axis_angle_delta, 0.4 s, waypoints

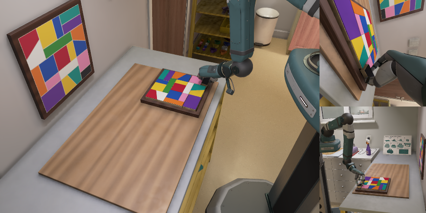R 329 -347 55, -6 -58 -81, 95 -29 13, 12, tips 15 28 124, 15 66 125, 7 45 65. Base. Camera 492 621 746, 3 -75 -66, -100 -5 0

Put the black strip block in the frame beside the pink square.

position: 0.1 0.0 -0.3; rotation: 0.48 -0.38 -0.79 0.1; gripper: 1.2; thumb: 0.0 -0.1 0.0; index: 0.0 0.1 0.0; middle: 0.0 0.0 0.0
base: 0.0 0.0 0.0
